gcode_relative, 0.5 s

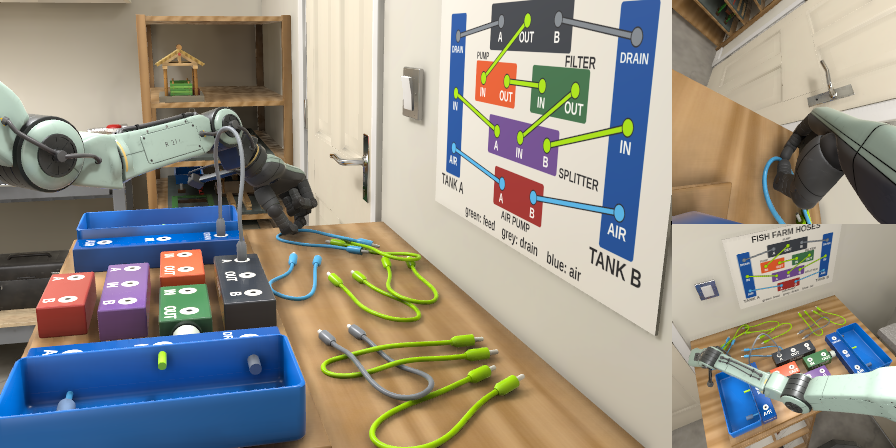R 714 478 5, 41 -25 -88, 57 82 4, 0, tips 22 46 129, 25 64 131, 8 53 78, -13 51 69. Base. Camera 480 -835 371, 22 94 -25, 97 -23 0

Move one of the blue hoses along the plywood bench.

G91 G1 X0.0 Y0.1 Z0.4 A0.0 B0.0 C0.0 S6.6
M100 (thumb) -2.1 -20.0 7.1
M100 (index) -4.3 19.9 7.7
M100 (middle) -1.0 -0.6 7.7
M100 (ring) 0.1 -1.7 6.9
